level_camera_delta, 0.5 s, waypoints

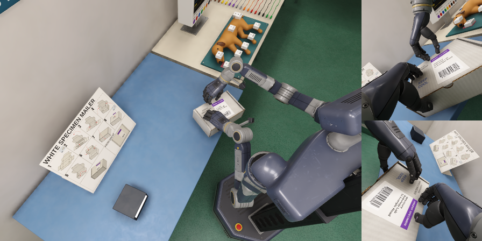R 180 1026 691, 0 100 0, -86 0 -51, 29, tips 15 24 124, 21 68 125, 4 68 124, -13 70 121, -28 72 109. L 179 1044 569, -20 94 28, 55 35 -76, 78, tips 14 0 124, 21 -93 126, 4 -94 125, -13 -93 122, -27 -94 107. Base. Camera 1923, 0 88 48, 100 0 0

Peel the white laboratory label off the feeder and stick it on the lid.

R482503515500482501488t501510498i500496499m500499500r500500500l500500500 L501502516500482500481t501488501i500505501m500502500r500505500l500504502 B500500500
